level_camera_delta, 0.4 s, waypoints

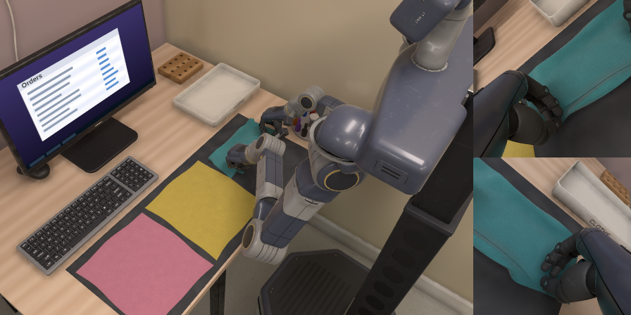R 160 1105 1097, -3 100 -5, -86 0 51, 4, tips 16 38 124, 24 58 126, 7 56 125, -10 40 66, -21 39 60. L 64 1107 946, 4 100 5, 74 1 -67, 0, tips 15 -42 123, 23 -54 124, 6 -53 123, -10 -41 61, -22 -40 55. Base. Camera 1843, 3 74 67, 100 -4 0

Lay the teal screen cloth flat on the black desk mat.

R501501503500500500510t498494501i500500499m500505502l500500500 L500501500499500500501t500503501i500498501m500499501r500500502l500500502 B500500500
